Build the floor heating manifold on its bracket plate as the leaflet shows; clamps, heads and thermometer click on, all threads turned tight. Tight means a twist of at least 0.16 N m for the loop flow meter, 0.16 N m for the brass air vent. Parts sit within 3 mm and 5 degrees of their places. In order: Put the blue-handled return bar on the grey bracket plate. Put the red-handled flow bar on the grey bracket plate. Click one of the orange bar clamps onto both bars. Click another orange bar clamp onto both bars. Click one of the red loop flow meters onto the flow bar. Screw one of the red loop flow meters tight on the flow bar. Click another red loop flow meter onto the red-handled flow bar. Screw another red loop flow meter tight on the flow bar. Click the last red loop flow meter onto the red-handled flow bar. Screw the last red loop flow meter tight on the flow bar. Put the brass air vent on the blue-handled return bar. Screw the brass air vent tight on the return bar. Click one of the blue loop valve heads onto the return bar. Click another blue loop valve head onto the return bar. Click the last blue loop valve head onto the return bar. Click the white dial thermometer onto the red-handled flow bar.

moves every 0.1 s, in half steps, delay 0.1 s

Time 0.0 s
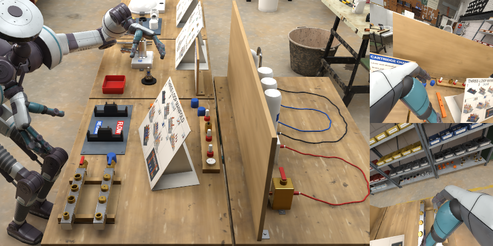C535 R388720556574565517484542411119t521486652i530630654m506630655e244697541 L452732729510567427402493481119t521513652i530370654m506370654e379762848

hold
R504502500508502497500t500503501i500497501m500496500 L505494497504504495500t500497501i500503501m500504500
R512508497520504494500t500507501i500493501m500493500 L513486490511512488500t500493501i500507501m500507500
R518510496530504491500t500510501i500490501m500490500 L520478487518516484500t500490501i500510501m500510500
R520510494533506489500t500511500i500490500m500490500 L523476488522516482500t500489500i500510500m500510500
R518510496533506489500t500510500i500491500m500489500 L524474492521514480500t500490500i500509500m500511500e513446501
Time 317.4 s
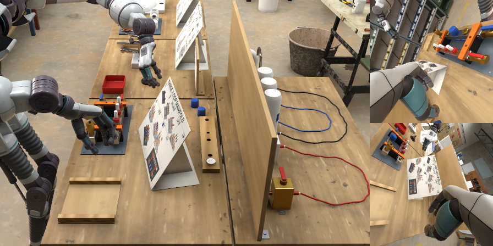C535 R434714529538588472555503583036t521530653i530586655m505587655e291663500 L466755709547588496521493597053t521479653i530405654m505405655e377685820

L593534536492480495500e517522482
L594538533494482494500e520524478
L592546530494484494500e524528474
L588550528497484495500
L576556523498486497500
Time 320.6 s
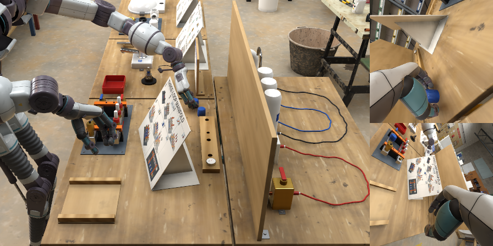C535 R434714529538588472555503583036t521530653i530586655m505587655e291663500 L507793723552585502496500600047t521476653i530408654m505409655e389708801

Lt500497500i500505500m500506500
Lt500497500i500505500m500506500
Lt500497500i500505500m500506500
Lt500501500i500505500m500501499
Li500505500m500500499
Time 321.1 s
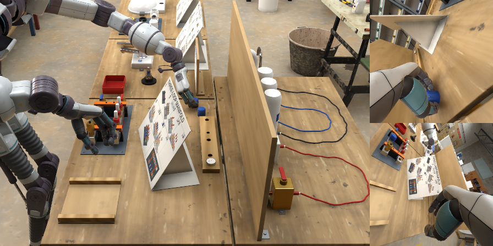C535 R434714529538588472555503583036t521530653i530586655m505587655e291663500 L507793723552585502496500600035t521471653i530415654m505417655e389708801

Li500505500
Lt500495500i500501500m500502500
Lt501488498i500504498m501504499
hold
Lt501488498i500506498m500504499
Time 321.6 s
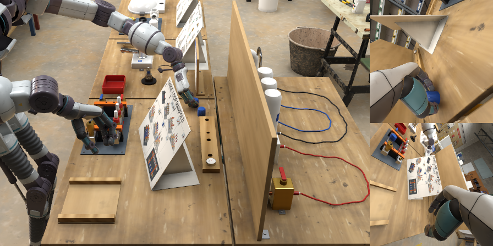C535 R434714529538588472555503583036t521530653i530586655m505587655e291663500 L507793723552585502496500600033t521471653i530419655m506417654e389708801

Lt501487497i500508498m500505498
Lt501486497
Lt501485497i500509498m500506498
Lt501486497
hold
L500490500500502500500e502488503
L498472501
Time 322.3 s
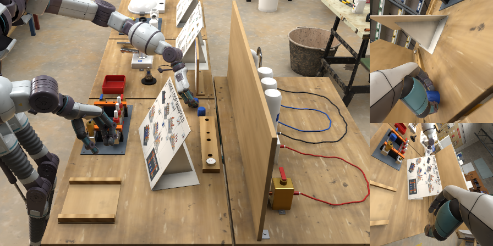C535 R434714529538588472555503583036t521530653i530586655m505587655e291663500 L506793723552585502497500600031t522470653i530419654m505418654e389708801

L494452501500504500500t501484497i499509498
L484446501501506502500t501485497i499508498
L468440501501508502500
L449436501500514504500t501484496i500510497m501507498
L428438502500518504500t501481496i500512497e468462546
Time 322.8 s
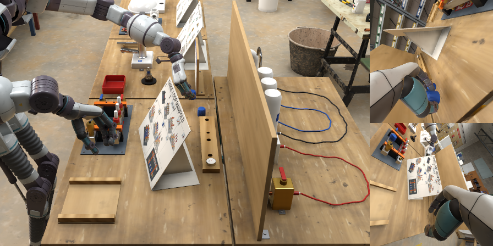C535 R434714528538588472555503584036t521530653i530586655m505587655e291663500 L501780723552585500502499600031t522470653i530419654m505418654e387702806

L412446498501522506500t502479495m501508498e461464548
L401456496501524506500e457472544
L397464494500526507500i499512496e456478539
L396472492500528507500e458482535
L395480487499532506500e461488532
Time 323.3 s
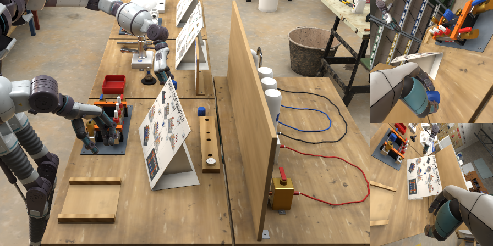C535 R434714529539588472555503584036t521530653i530586655m505587655e291663500 L477767722547588490523498597030t522470653i530420654m506418655e376693818

L395484483499532506500e464490525
L394486481500532504500e466490521
L395490479499534503500e469492519
L394496474498534504500e475496516
L397498470497534502500e477498512
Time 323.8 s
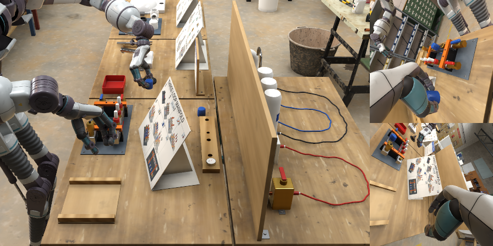C535 R434714529538588472555503584036t521530653i530586655m505587655e291663500 L448763716541588477550499587030t522470653i530420654m506418655e366690826

L397498468498532501500
L398500465498532501500
L398502458497530499500
L402504453496528498500e494508501
L404508449496526498500t501482495i500510497e501510497
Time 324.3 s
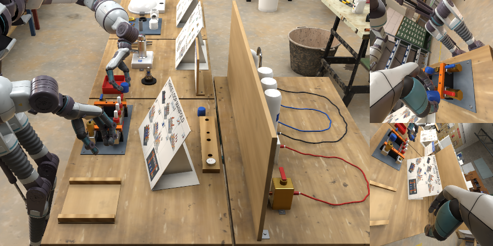C535 R434714529538588472555503584036t521530653i530586655m505587655e291663500 L421762706534587465572500569030t522470653i530420654m506418655e360690828

L411510447497522499500t501480495i500511497e507514493
L421510448497520499500t501482495i500510497
L434512451497516499500t501480495i500511497m500508497
L450512458497510499500t501486497i500508498m500506498
L465514467498506501500
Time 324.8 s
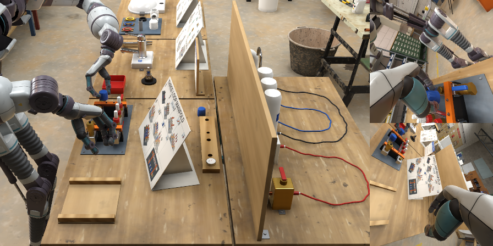C535 R434714529538588472555503583036t521530653i530586655m505587655e291663500 L400765692529586457583499555030t522470653i530420654m506418654e362694827

L475520475498506501500i499508498
L485518483
hold
L499502498
hold
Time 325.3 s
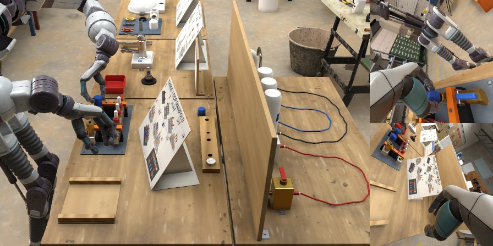C535 R434714529538588472555503584036t521530653i530586655m505587655e291663500 L395768687528585456585500553031t522470653i530419654m506418654e364699824

hold
L500502500
L500508500497500499500
L500518500
L500524500
L499520498
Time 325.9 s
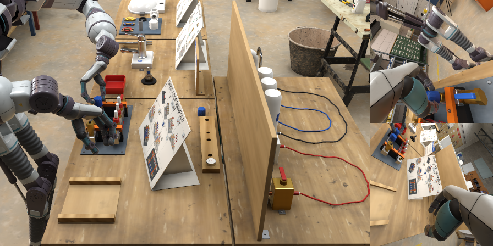C535 R434714529538588472555503584036t521530653i530586655m505587655e291663500 L395771687528585455585501553031t522470653i530419654m506418654e363700824

L500514500
L500510500
L500510500t500484497
L500510500t501482496i500510497m500507497
L500512500t502480495i500511497m500508497
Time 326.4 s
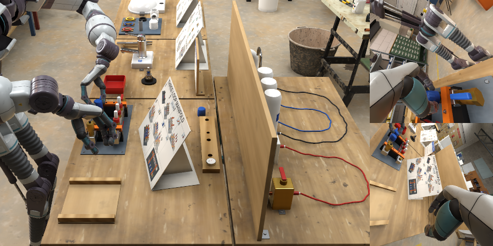C535 R434714529538588472555503583036t521530653i530586655m505587655e291663500 L395774687528585454585500553031t521470653i530420654m506418654e363701823

L502516499t502479495i500511497e503500498
L502518499e505502497
L502520499t504479495
L502522499
hold
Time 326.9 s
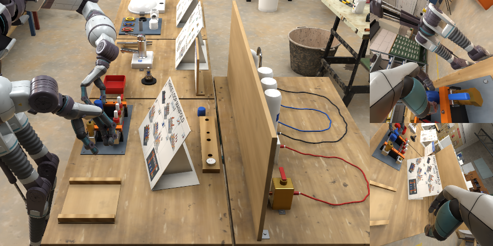C535 R433714529538588472555503583036t521530653i530586655m505587655e291663500 L395776688528584454585500553030t519470653i530421654m505418654e363701823

hold
hold
L502508499
L502502499
L502500499
L502498499
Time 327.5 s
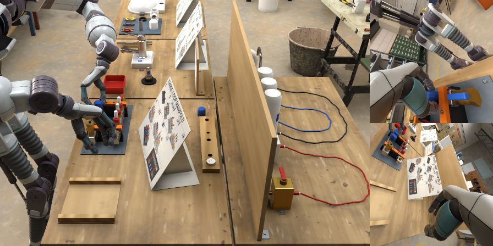C535 R434714529538588472555503583036t521530653i530586655m505587655e291663500 L395776688528584454585500553030t520470653i530421654m505418654e363701823

hold
hold
Lt502480495i499512497
hold
hold
L502498499
hold
hold
L500500500
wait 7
Lt501486497i499508498m501506499
L502498499t500496499i500502499m500502499
L502496499499502498500t500501500i500499500m500499500
hold
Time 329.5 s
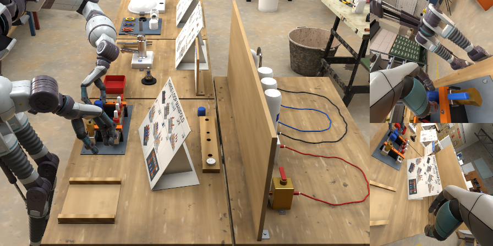C535 R434714529538588472555503583036t521530653i530586655m505587655e291663500 L395775688528585455585501553031t520470653i531420655m505417655e363701823

L501498497500500500500t500501500m500499500
Li500499500
L500500500500498500500t499503500i500497500m500497500
L500498500t499507500i499490500m500493500
L500482500t500509500i499485499m500490500
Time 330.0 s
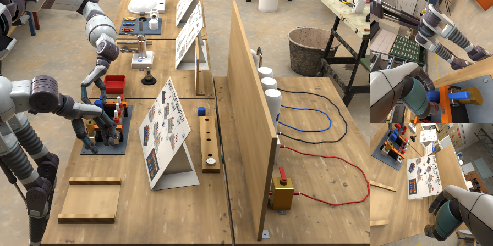C535 R434714529538588472555503583036t521530653i530586655m505587655e291663500 L395775687528584454585500552036t521473653i531417655m505415655e363701823

L500464500t501505500i499490500
L506452506499496503500t501501500i500496500
L515448509499490506500i500501500m501499500
L537446517501478509500
L556446526504466510500
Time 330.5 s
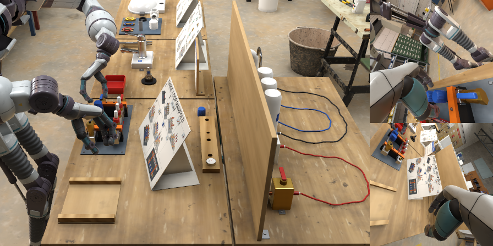C535 R434714528538588472555503584036t521530653i530586655m505587655e291663500 L396766688528585455583502556054t521479653i530405655m505405655e362697825

L573450530507456507500e493458516
L580456530510448508500
L580464526508444505500
L578474522504442502500
L574482520498440501500
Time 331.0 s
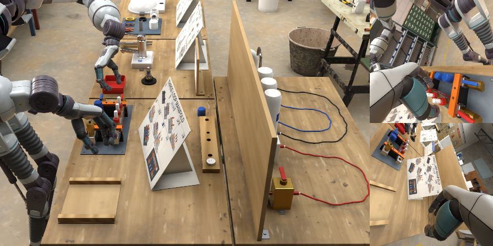C535 R434714529538588472555503583036t521530653i530586655m505587655e291663500 L416753697536590475553503585053t521479653i530405654m506405655e361688829

L574486520496440500500
L573492518490442499500
L572496514485444498500
L570500513480446498500
L570502513477446498500
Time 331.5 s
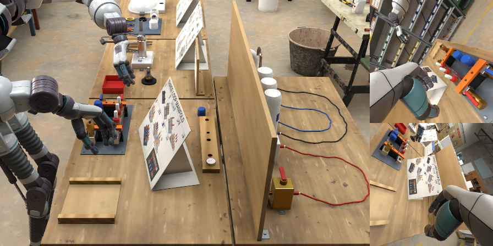C535 R434714529538588472555503584036t521530653i530586655m505587655e291663500 L436750702543590492502509600053t521479653i530405654m506405655e359689829

L567506513475446497500
L566508511475446497500
L566510511475446497500
L567514510475446497500
L566518508473446498500e490592461
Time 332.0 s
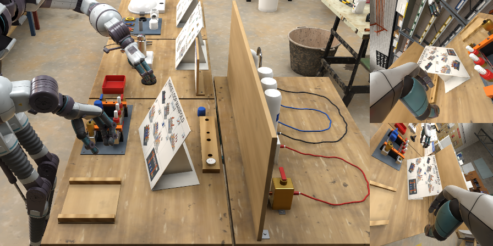C535 R434714529538588472555503584036t521530653i530586655m505587655e291663500 L454751705546589494454529584053t521479653i530405654m506405655e356703826

L565520506473448498500e493598450
L567520505473448498500
L567522505472448501500
L565526506469450503500
L564528505467452504500
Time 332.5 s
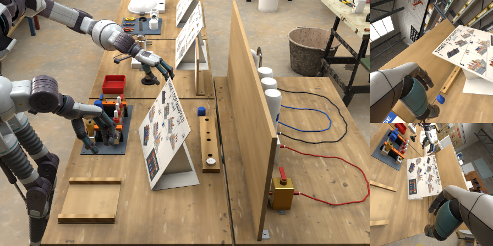C535 R434714529538588472555503583036t521530653i530586655m505587655e291663500 L472756707547588493422545544053t521479653i530405654m506405655e354727813

L564530505465454508500
L566532504462456512500e511570415
L566534504462460514500e518556420
L563536503460462518500e522548422
L563542503460464523500
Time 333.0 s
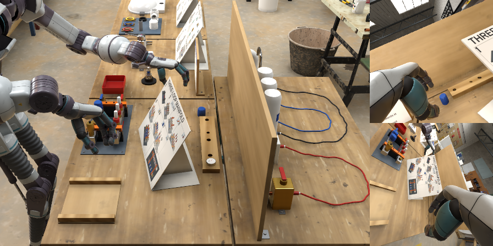C535 R434714529538588472555503583036t521530653i530586655m505587655e291663500 L490763708543588480410542493053t521479653i530405654m506405655e357747792

L565540502461468524500
L562544501464472525500
L558548499468474525500
L550544497477478519500
L538540497485484514500
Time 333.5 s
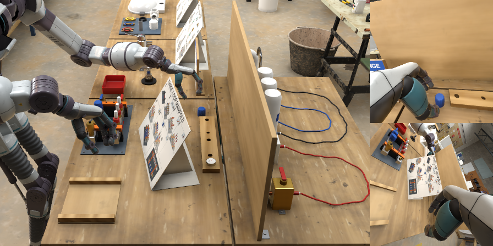C535 R434714529538588471555503583036t521530653i530586655m505587655e291663500 L506774708531586459410512457053t521479653i530405654m506405655e366754774

L528536499492488510500
L518530498494490506500e513502480
L508520497e505502490
hold
hold
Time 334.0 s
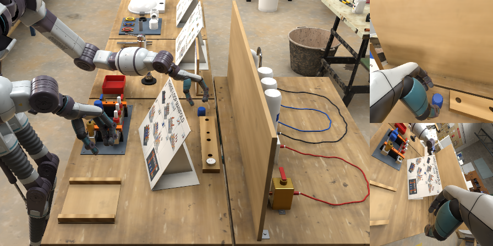C535 R434714529538588472555503583036t521530653i530586655m505587655e291663500 L513782707528584454415500447053t521479653i530405654m506405655e371754767

hold
hold
hold
L502508496
L504516491
L506522487
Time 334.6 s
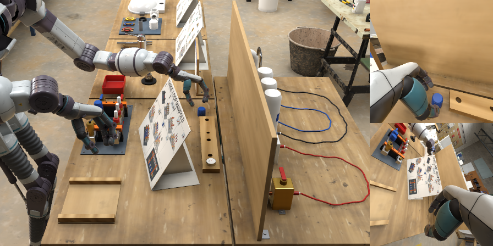C535 R434714529538588472555503583036t521530653i530586655m505587655e291663500 L514783707528584455415500447053t521479653i530405654m506405655e371755766

L508524486
L509526485
L510528486
L509524487
L505518490
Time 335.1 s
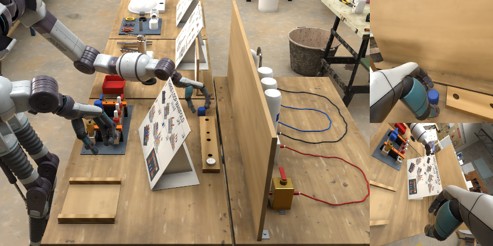C535 R434714529538588472555503583036t521530653i530586655m505587655e291663500 L516790703528585455415500447053t521479653i530405654m506405655e372756761

L503510493
hold
hold
hold
Lt500496500i500503500m500504500
Lt500495500i500504500m500505500
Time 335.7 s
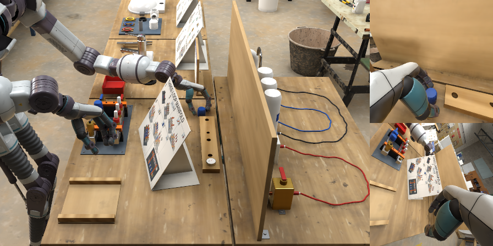C535 R434714529538588472555503583036t521530653i530586655m505587655e291663500 L516792702528584455415500447053t521479653i530406654m506405655e373756760

Lt500495500i500504500m500505500
Lt500496500i500504500m500505500
Lt500496500i500504500m500505500
Lt500496500i500504500m500505500
Lt500496500i500504500m500506500
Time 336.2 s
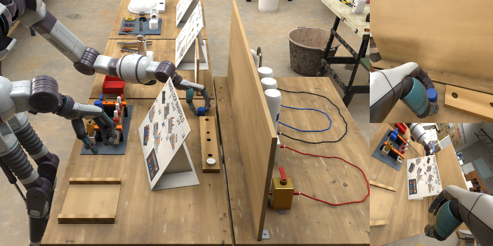C535 R434714529538588472555503583036t521530653i530586655m505587655e291663500 L516792702528584455415500447039t521472653i530412654m506414655e373756760

Lt500496500i500504500m500506500
Lt500501500i500504501m500500499
Li500504500
Lt500494499i500501499m500503499
Lt501485497i500505498m500507499
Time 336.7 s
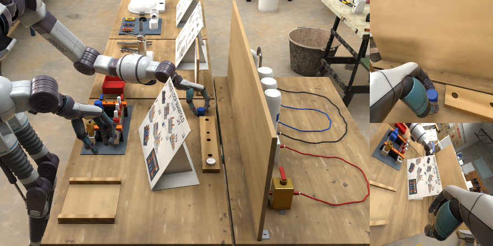C535 R434714529538588472555503583036t521530653i530586655m505587655e291663500 L516792702528584455415500447035t521472654i530417655m506416654e373756760

Lt501485497
Lt501485497i500508498m500506498
Lt500485497m500507498
hold
hold
L498482501
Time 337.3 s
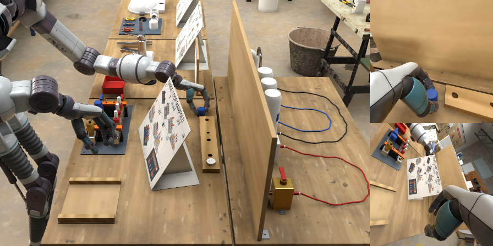C535 R434714529538588472555503583036t521530653i530586655m505587655e291663500 L516792702528585455415500447032t522469653i530417654m506417655e373756760

L496462500
L491446501500502500500e506488520
L482442502501504502500
L466432502503508501500t500484496i499509498
L451426500503512501500t500482495i499510497m501508497
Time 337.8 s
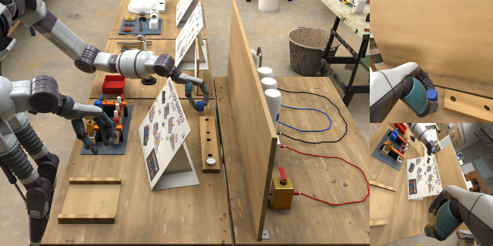C535 R434714528538588472555503584036t521530653i530586655m505587655e291663500 L514782702528585455414500448031t522469653i530417654m506417655e373755763

L436424500504516502500t501480495i500511497m501509497
L424426496504520502500t501479495i500512497e482480561
L416434491504524502500
L412442487504526502500
L408450482503528505500
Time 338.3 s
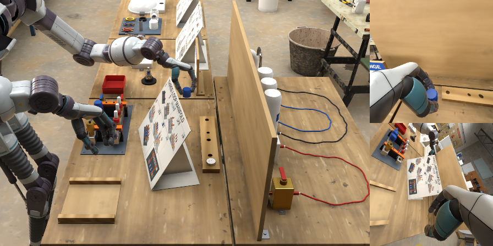C535 R434714529538588472555503584036t521530653i530586655m505587655e291663500 L497763702521586455408502461031t522469653i530417654m506418655e368751777

L406456478503528505500
L403462473502530503500
L401470470502532503500e475480546
L403474466500532504500e478480544
L402480464500532504500
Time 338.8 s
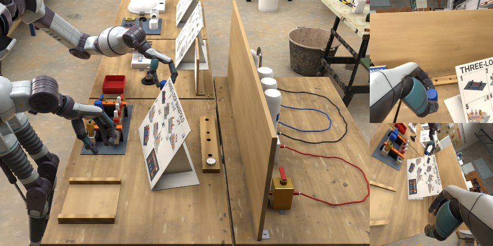C535 R434714528538588472555503584036t521530653i530586655m505587655e291663500 L471752695508588454401502486031t522469653i530417654m506418655e360748789

L400490461499532503500
L404492459498532504500
L404498456496532505500
L405502453495530503500
L404510452495528503500
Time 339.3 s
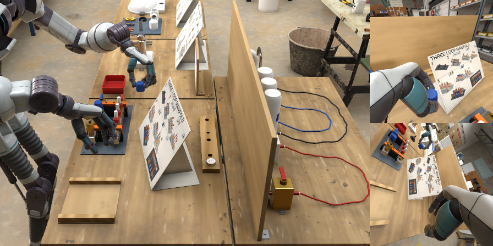C535 R434714529538588472555503584036t521530653i530586655m505587655e291663500 L444748685494588453401500513031t522469653i530417654m506418655e353745796

L404512449497528502500
L408518447495526503500
L409522446495524503500
L411530445495522503500t500479494m500510496
L417534446495518503500
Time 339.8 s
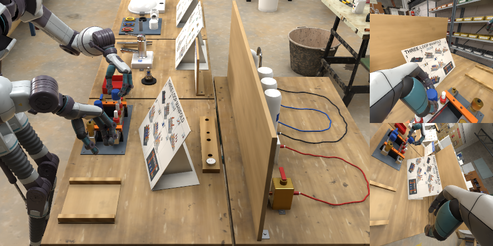C535 R434714529538588472555503584036t521530653i530586655m505587655e291663500 L419752671481586453407500536031t522469653i530417654m506418655e346748797

L424538451497514502500t500482496i500510498m500509497
L435538456496510500500t499486496i500507498m500508497
L449538464t499486497
L462536474498504501500
L478534483t500485497
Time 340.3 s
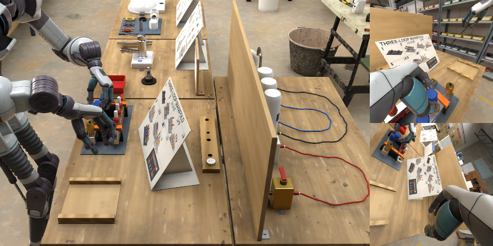C535 R434714529538588472555503584036t521530653i530586655m505587655e291663500 L400761659476585453411500546031t521470653i530418654m505418654e337755792

L486532490
L492520495
hold
hold
hold
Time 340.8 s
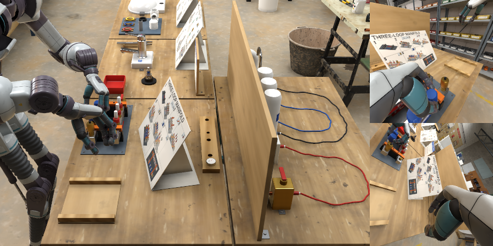C535 R434714529538588472555503583036t521530653i530586655m505587655e291663500 L396768656475585453412500548031t521470653i530418654m505418654e333757791

L504504500502500499500
L507508500504500500500
L507514500504500500500
L506518499
L502516499502500499500
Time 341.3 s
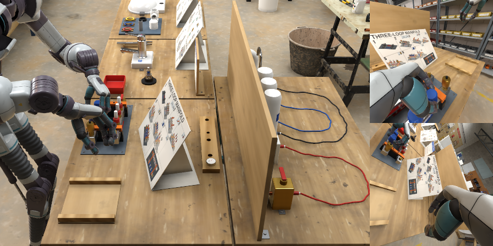C535 R434714528538588472555503583036t521530653i530586655m505587655e291663500 L397770656475586455412499548031t521470653i530418654m505418654e334757790

L500512500e499498503
L500510500e500498504
L501508502
L501510502
L498512501t500483496i499508498
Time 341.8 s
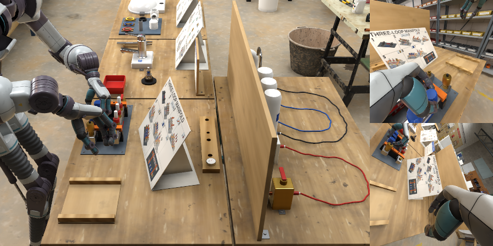C535 R434714528538588472555503583036t521530653i530586655m505587655e291663500 L398772656476586455412500548031t521469653i530418654m505418654e333757790

L498514501t500480495i499509498m501509497
L498516501t500478495i499510498m501510497
L499520503
L498520501t499479495
Lt500479494i500512497m500508498
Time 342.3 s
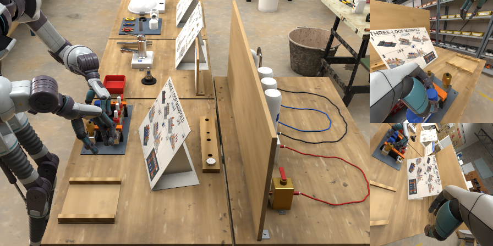C535 R434714529538588472555503583036t521530653i530586655m505587655e291663500 L398774656476586455412500548030t523468653i530417654m506418654e332757790

L500512500
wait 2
L498508501
L498504501
L500500500
L501498502
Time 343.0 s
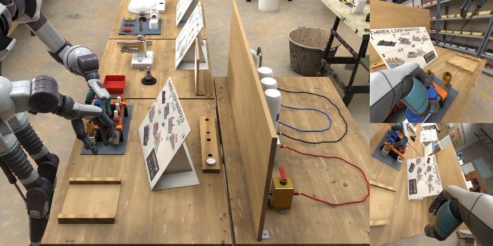C535 R434714528538588472555503583036t521530653i530586655m505587655e291663500 L398774656476586455412500548030t523468653i530417654m505418654e332757790

hold
Lt500482495i499511497
Lt500479495i499512497
hold
hold
Lm501509497
L498498501
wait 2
L501498502
hold
Lt500484496i500510498m500507498
